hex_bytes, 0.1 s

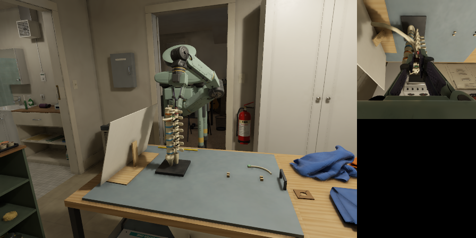R -14 169 967, -9 95 -30, 96 0 -28, 12. Base. Camera 1355, -1 24 97, 100 4 0

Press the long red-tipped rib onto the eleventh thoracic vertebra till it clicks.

7FD7F880080380880AC68800800800
